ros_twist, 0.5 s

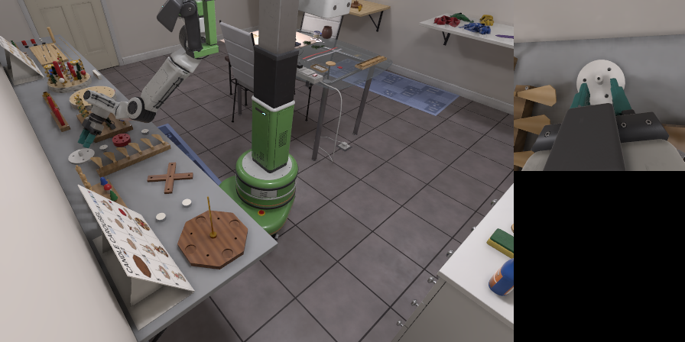R 797 -378 825, 72 14 -68, 20 -98 0, 41. Base. Camera 906 1107 1718, -48 -58 -66, -78 63 1

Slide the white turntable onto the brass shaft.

twist: {linear: {x: 0.055, y: 0.015, z: -0.056}, angular: {x: 0.00, y: 0.00, z: 0.00}}
gripper: {position: 0.041}
cmd_vel: {linear: {x: 0.000, y: 0.000}, angular: {z: 0.000}}
